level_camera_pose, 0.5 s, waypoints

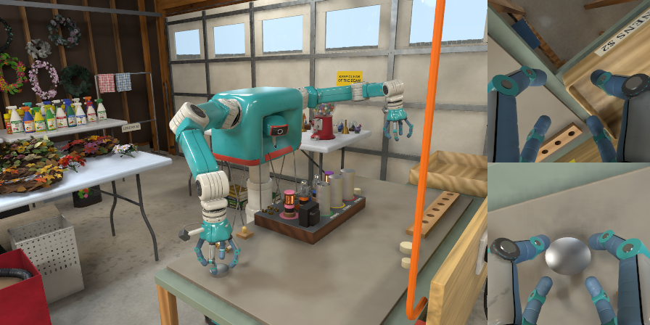R -86 504 839, 1 100 0, 20 0 98, 57, tips 0 -35 123, 36 0 123, 0 36 123, -36 0 123. L 675 338 1564, 20 98 2, 55 -13 83, 63, tips 0 38 123, 38 0 123, 0 -38 123, -39 0 123. Base. Camera 546, -1 27 96, 100 4 0
R479626460501600500520500598057t500500500i500500500m500500500r500500500 L669585641520598502555487583063t500500500i500500500m500500500r500500500 B500500500

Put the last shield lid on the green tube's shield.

R479629460501600500520500598034t500510497i486500497m500487497r512500497 L669585641520598502555487583064i499500500m500499500
